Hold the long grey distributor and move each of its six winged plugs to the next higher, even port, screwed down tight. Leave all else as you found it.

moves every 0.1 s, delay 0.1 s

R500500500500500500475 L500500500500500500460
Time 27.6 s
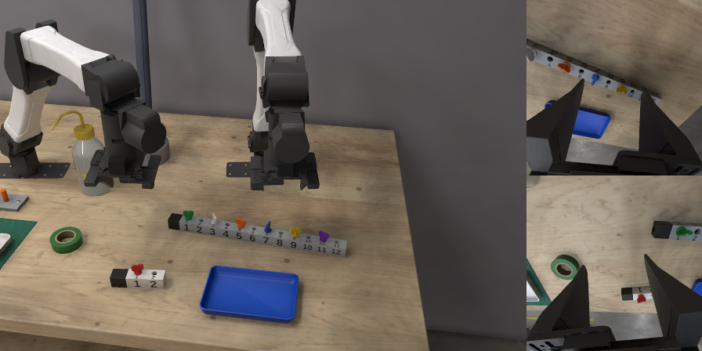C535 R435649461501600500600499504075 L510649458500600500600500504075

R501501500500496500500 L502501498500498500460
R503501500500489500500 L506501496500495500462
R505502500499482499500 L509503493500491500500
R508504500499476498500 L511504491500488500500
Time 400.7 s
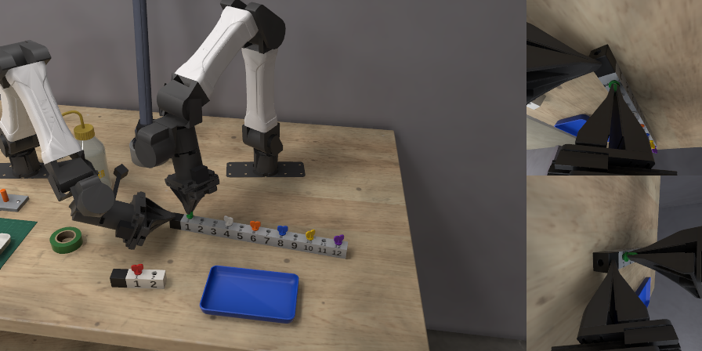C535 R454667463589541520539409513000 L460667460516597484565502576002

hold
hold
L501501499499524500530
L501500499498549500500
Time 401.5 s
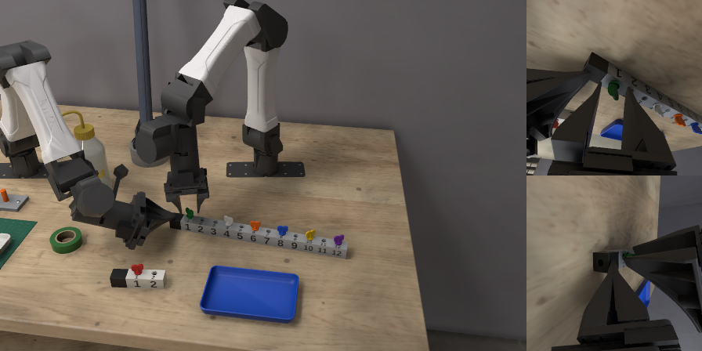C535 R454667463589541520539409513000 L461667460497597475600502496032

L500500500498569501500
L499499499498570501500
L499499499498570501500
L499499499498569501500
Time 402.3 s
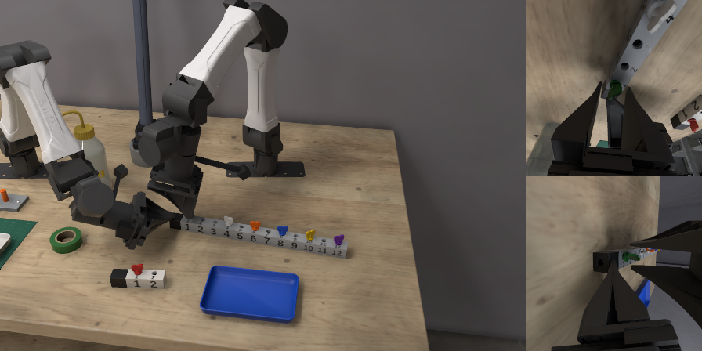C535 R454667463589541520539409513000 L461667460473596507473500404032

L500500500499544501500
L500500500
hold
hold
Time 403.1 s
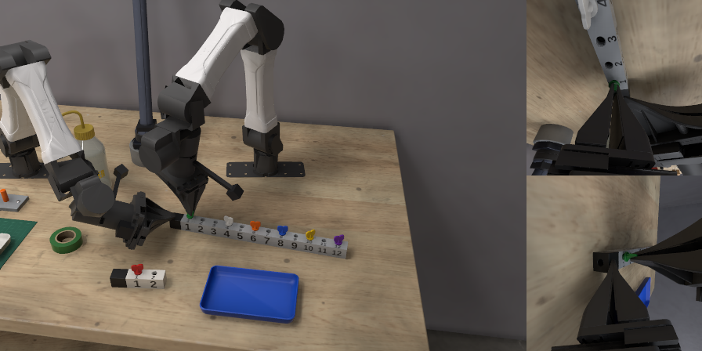C535 R454667463589541520539409513000 L461667460477596516439499421002

L500500501500497500500
L499500501501479500500
L499500500501457500500
L499500500502443500500
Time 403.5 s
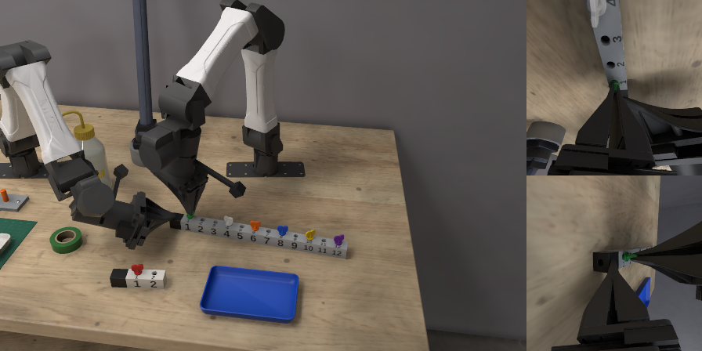C535 R454667463589541520539409513000 L461667460474596511460499408002

L499500500502440500500
L499500500502440500500
L499500499501439500500
L499500500501439500500
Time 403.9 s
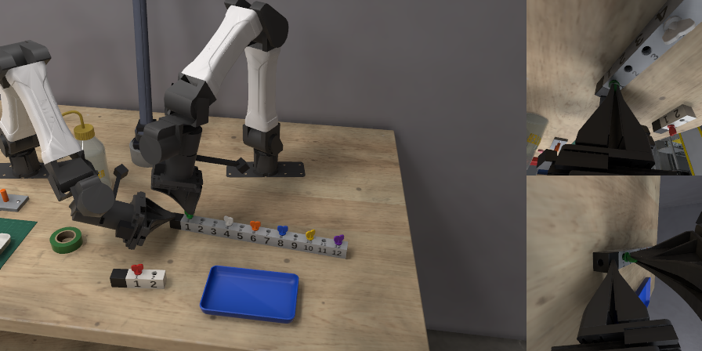C535 R454667463589541520539409513000 L461667460473596492537502407002

L499500500501439500500
L499501500501439500500
L499501499502439500500
L499501499502438500500
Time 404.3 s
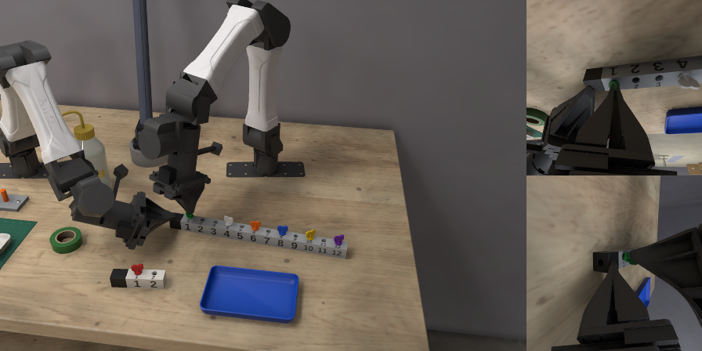C535 R454667463589541520539409513000 L461667460487596477592503461002

L499501499501438500500
L499501498501439499500
L500501498501438499500
L499501498501438499500
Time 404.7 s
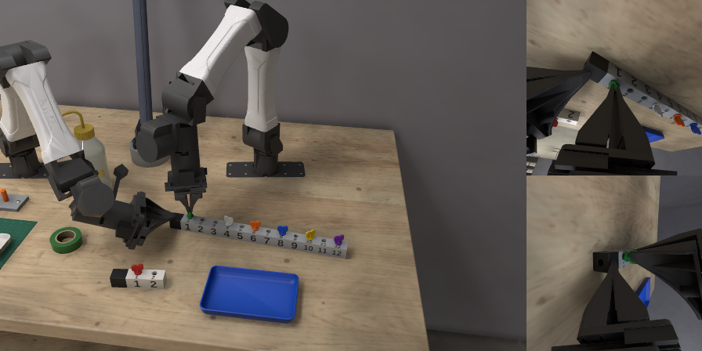C535 R454667463589541520539409513000 L461667460507597477592502538002

L499501499501442499500
L499501499500461500500
L499501498500481500500
hold
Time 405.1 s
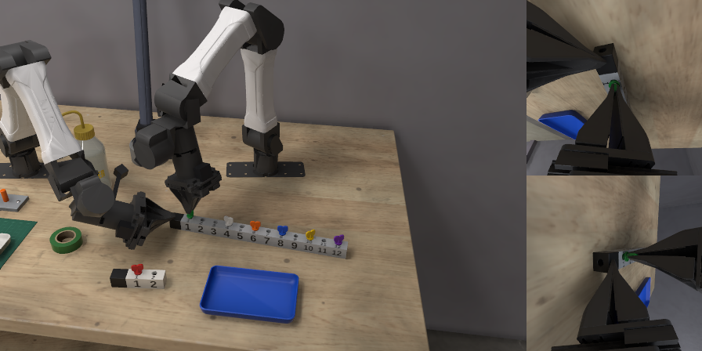C535 R454667463589541520539409513000 L460667460518597485559501581002

hold
L500499498
L500496498
L501494498
L504494498
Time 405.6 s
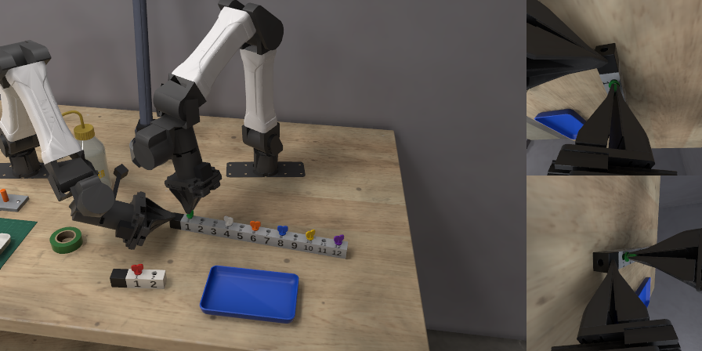C535 R454667463589541520539409513000 L461666460518597486559501581002

L511496497
L517498496
L517501496
L513504497
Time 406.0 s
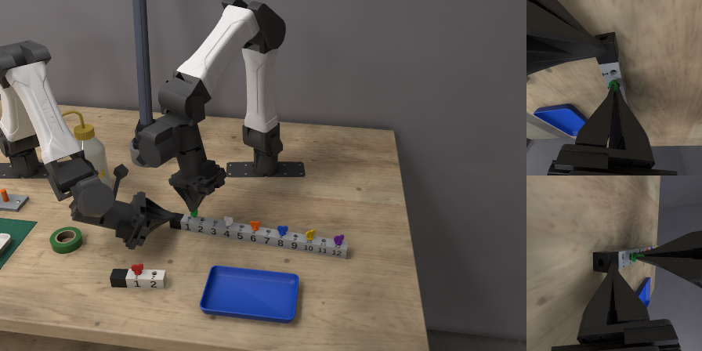C535 R454667463589541520539409513000 L465665459518597486559501581002

L507504498
L503502499
hold
L500500500500500501500
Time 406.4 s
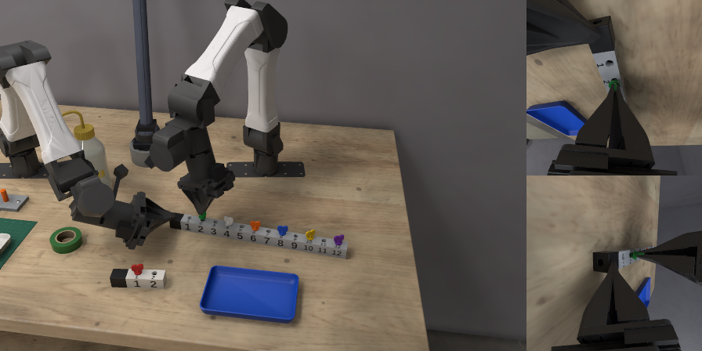C535 R454667463589541520539409513000 L467666458518597486558501581002

hold
hold
L500501499
L500503499
L500504500
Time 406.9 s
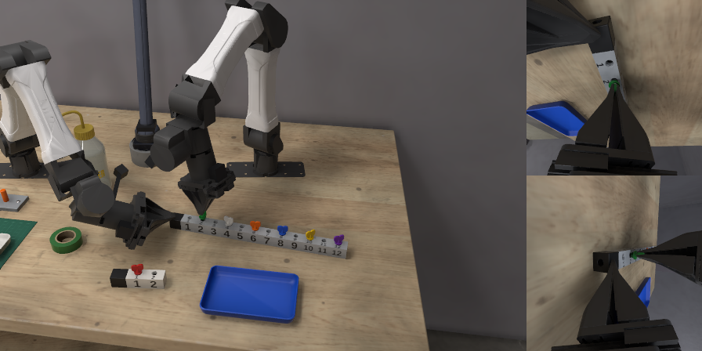C535 R454667463589541520539409513000 L468666458518597486558501581002

L500504500500504500500
L501502499499525500500
L501501499498548500500
L502502498498564500500
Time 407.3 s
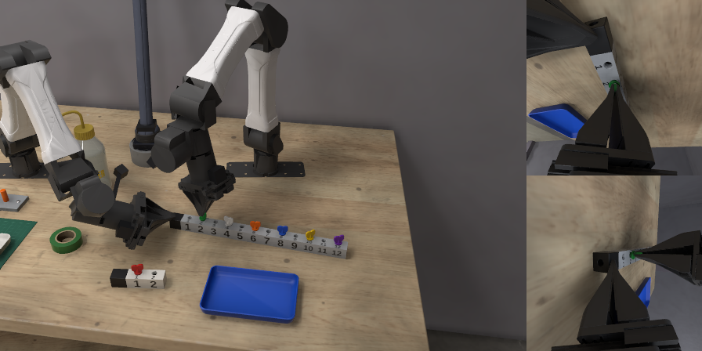C535 R454667463589541520539409513000 L468667458514597482572502569002

L502502498498569500500
L501502498497569500500
L502502498497569500500
L501502498497569500500
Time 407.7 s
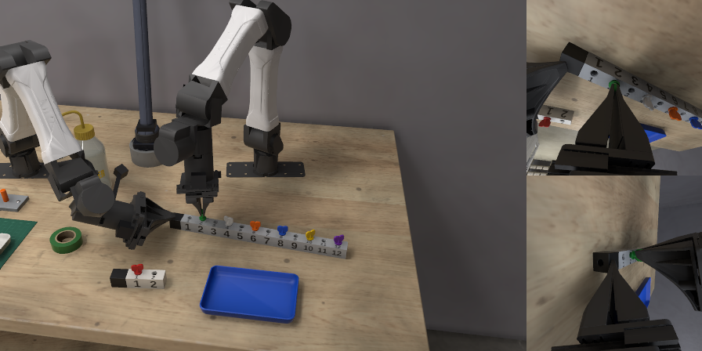C535 R454667463589541520539409513000 L468667458494597476599503488002

L501502498497569500500
L501502498497570500500
L501502498497570500500
L500502498497570500500
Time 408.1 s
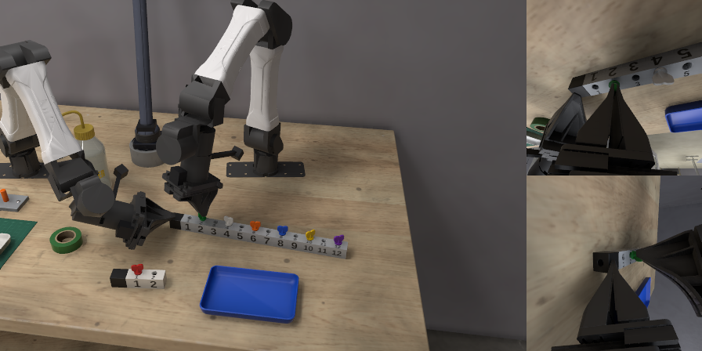C535 R454667463589541520539409513000 L468667458476596488553502415002

L500502498498569500500
L501502498498569500500
L502502497498565500500
L502502498498544500500
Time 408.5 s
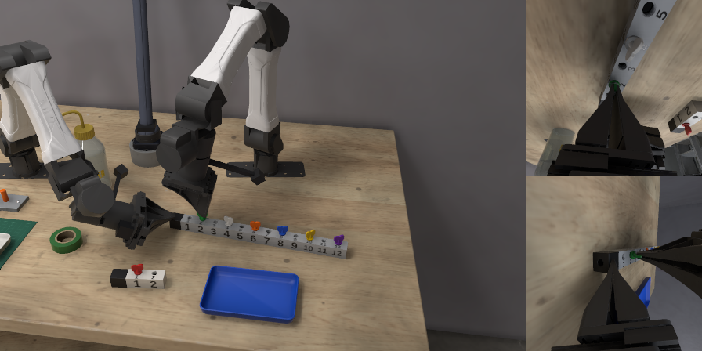C535 R454667463589541520539409513000 L468667458473596509467500405002

L501502498499521500500
hold
hold
L500501499500476499530
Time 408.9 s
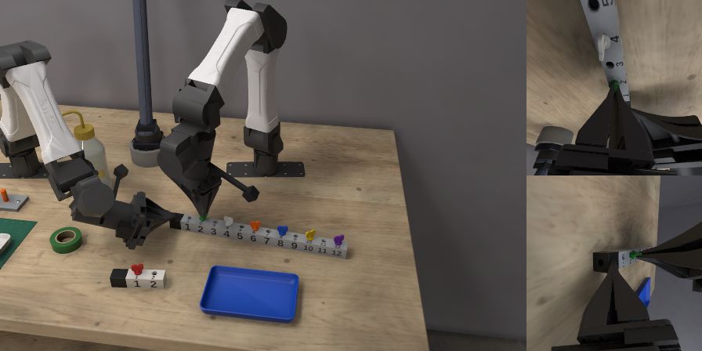C535 R454667463589541520539409513000 L468667458476596516442499418002

L500500499501451499500
L500500499501435499500
L499500500501432500500
L499500500501432500500
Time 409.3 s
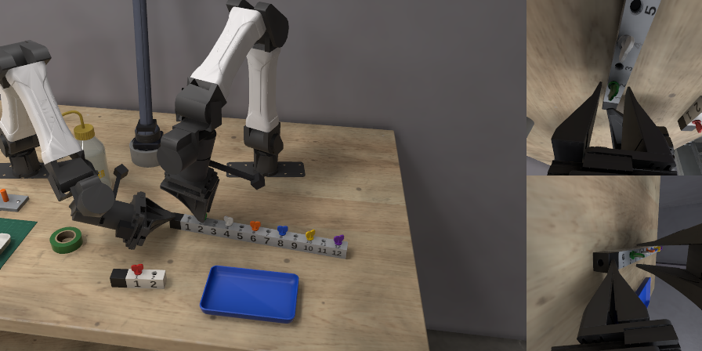C535 R454667463589541520539409513000 L468667458472596501499501400032

L499500500502431500500
L499500499502431500500
L500500499502430500500
L500500499501430500500
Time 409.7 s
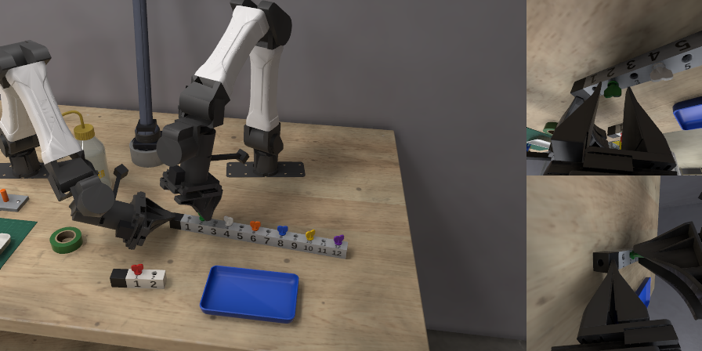C535 R454667463589541520539409513000 L468667458481596481577503436032

L499500500501430500500
L499500500501431500500
L500500500502431500500
L500501500502431499500
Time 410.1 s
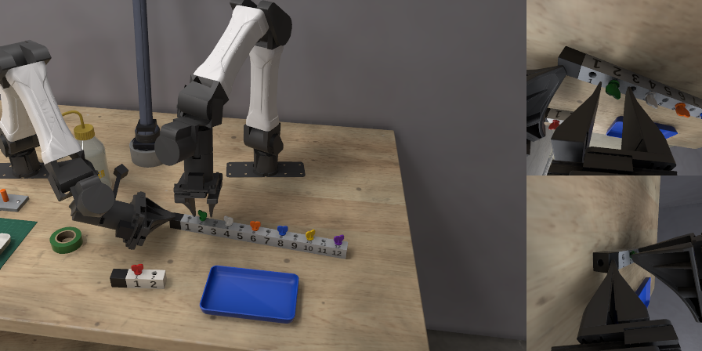C535 R454667463589541520539409513000 L468667458502597475598503521032

L499501500502435499500
L499501500501455499500
hold
L500500500500494500500
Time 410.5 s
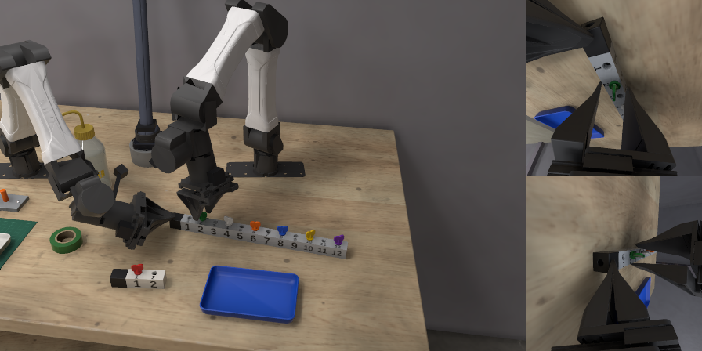C535 R454667463589541520539409513000 L467667458518597485560501580032

hold
hold
L500500500500502500468
L500500500500507500500
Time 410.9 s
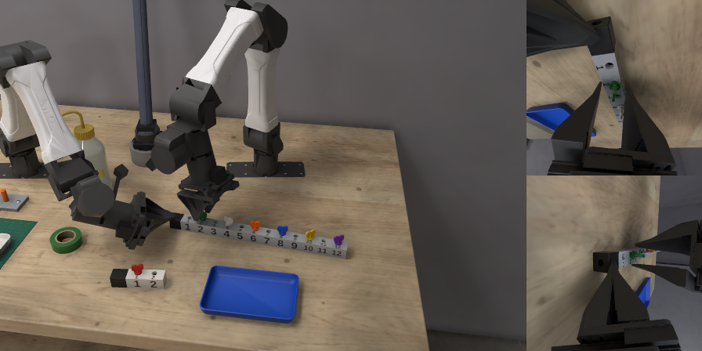C535 R454667463589541520539409513000 L468667458518597485559502581032

L501500499499528500500
L501500499498550500500
L501500499498564500500
L501500499498568500500
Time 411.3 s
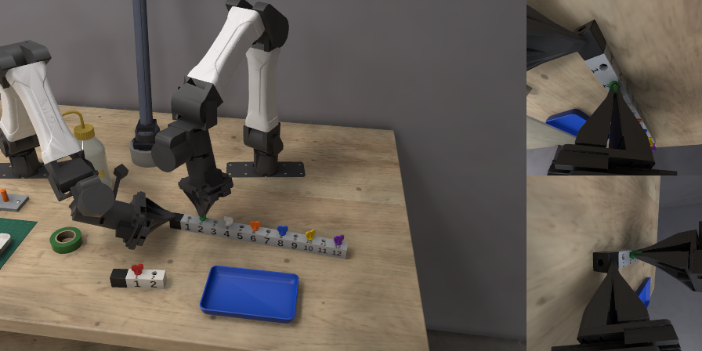C535 R454667463589541520539409513000 L468667458510597478587502550003

L501500499498568500500
L501500499497569501500
L501500499497569501500
L500500499497569500500
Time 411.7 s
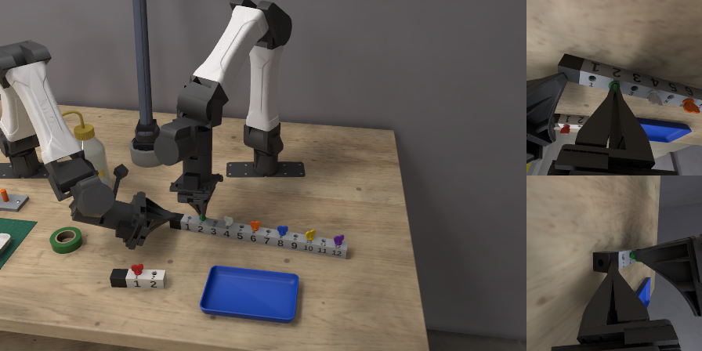C535 R454667463589541520539409513000 L468667458488596477593503464003

L500500499498569500500
L501500499498569500500
L501500499498569500500
L501501499497568500500
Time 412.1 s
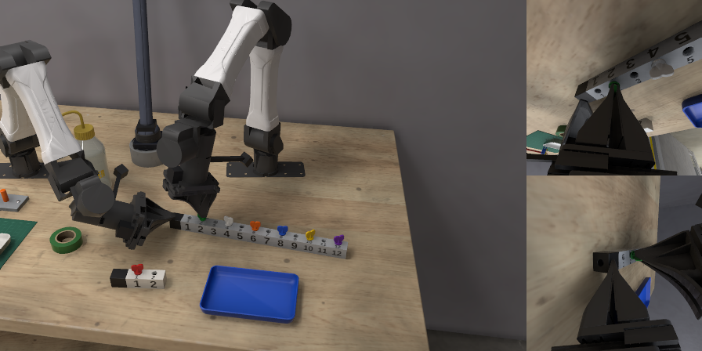C535 R454667463589541520539409513000 L468667458472596493531502405003

L501501498497568500500
L502501498498564500500
L502501498498543500500
L501501498499520500500
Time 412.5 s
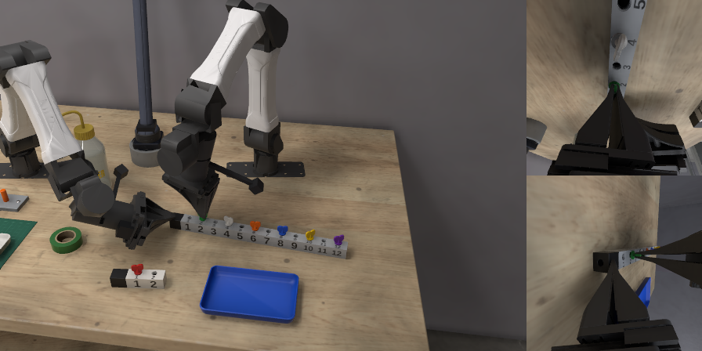C535 R454667463589541520539409513000 L468668458473596512457499410003

hold
hold
L501500499500476499529
L500499500500451498500
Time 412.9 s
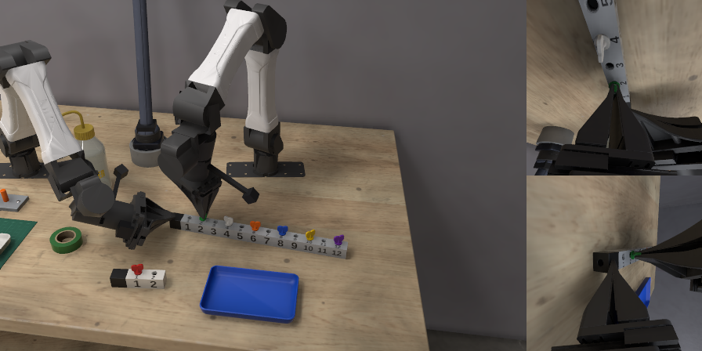C535 R454667463589541520539409513000 L468668458475596516442499418003

L500499500501435498500
L500499499501431499500
L500499499502431500500
L500499499502431500500
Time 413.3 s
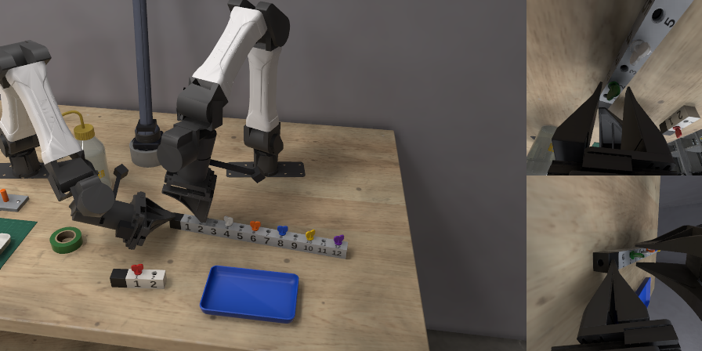C535 R454667463589541520539409513000 L468667458472596495521501402032

L499499500502431500500
L499500499501431500500
L500500499501431500500
L500500499501431500500
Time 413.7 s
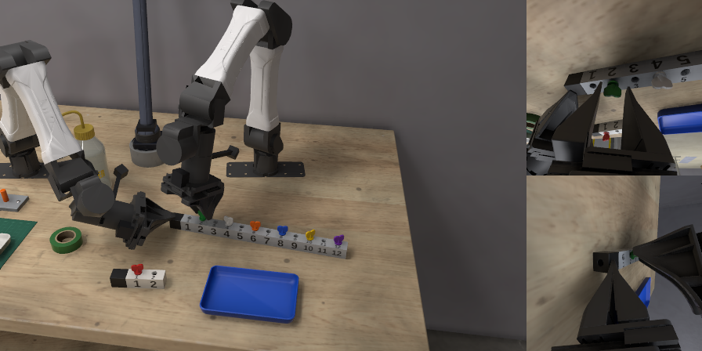C535 R454667463589541520539409513000 L468667458486596478589503455032

L500500500502431500500
L500500500502430500500
L500500500502431499500
L499500500502435499500
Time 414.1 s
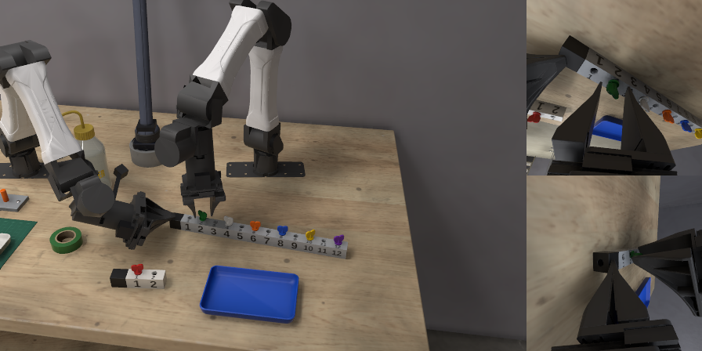C535 R454667463589541520539409513000 L468667458508597477591503542032

L499500500501456499500
L500500500500479500500
hold
hold
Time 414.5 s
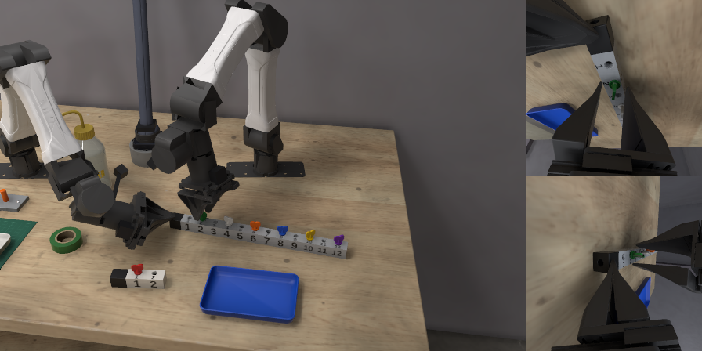C535 R454667463589541520539409513000 L468667458518597485559502581032

L501500500500501499468
L501500500500507500500
L501500499499527500500
L500500499499550500500
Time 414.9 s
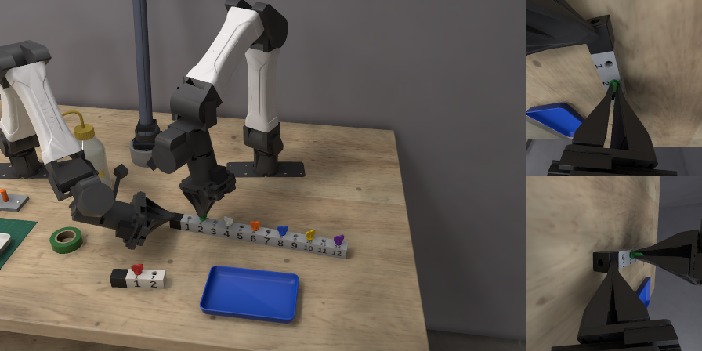C535 R454667463589541520539409513000 L468667458517597484564502577003

L500500499498564500500
L500500499498568500500
L500500500497569500500
L500501500497569500500
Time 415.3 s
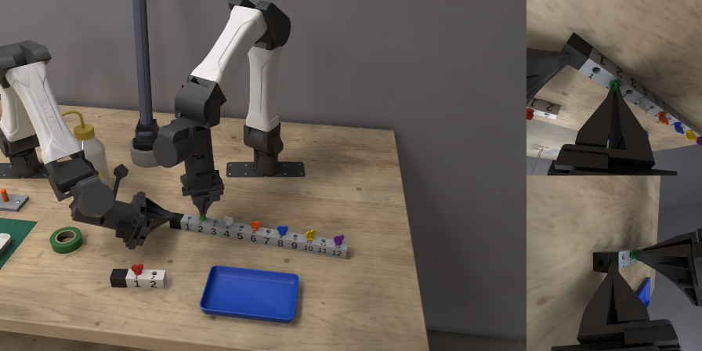C535 R454667463589541520539409513000 L468667458499597475600503508002

L500501500498569500500
L500501500498569500500
L500501499498569500500
L500501499498569500500
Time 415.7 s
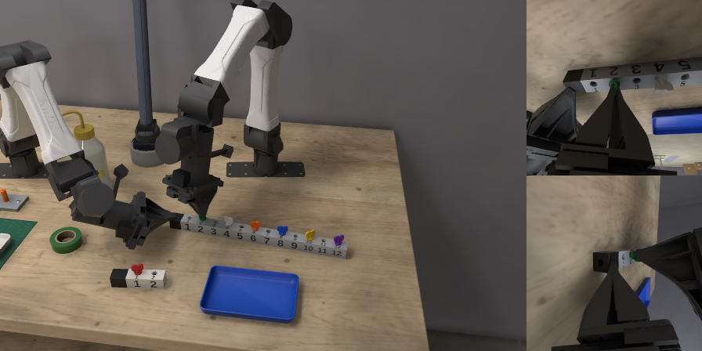C535 R454667463589541520539409513000 L468667458479596483569502428002

L501501499498568500500
L501501499498568500500
L502502498498568500500
L502502498498564500500
